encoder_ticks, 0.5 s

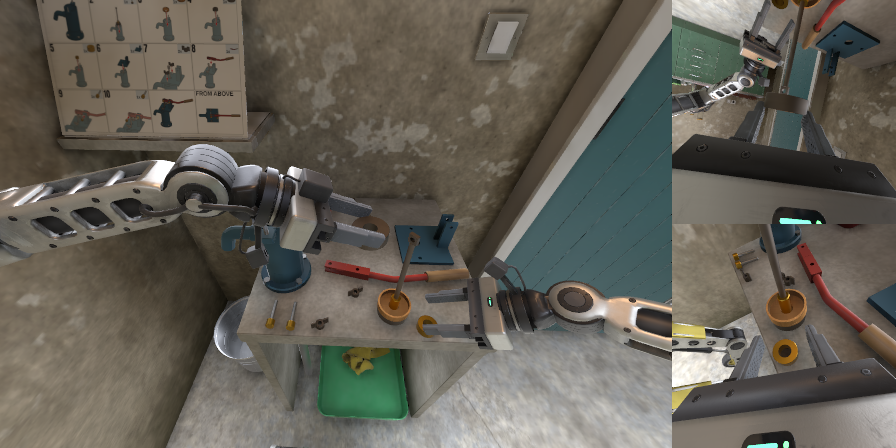R joints 53 75 -88 115 124 -26 107, 367 -172 52, 23 77 -59, 96 -29 0, 58. L joints 76 48 -75 127 -96 35 1, 379 -28 268, 20 -88 -43, 98 22 0, 51. Torso joints 350. Base. Head 3 41. Camera 124 4 491, 75 4 -66, 5 -100 0
2653,2901,1048,3362,3458,1755,3268,58,2908,2590,1191,3496,953,2441,2058,51,350,0,0,2048,2080,2518

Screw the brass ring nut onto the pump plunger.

2632,2934,1049,3385,3471,1782,3252,58,2908,2591,1192,3496,952,2441,2059,43,350,0,0,2048,2080,2516
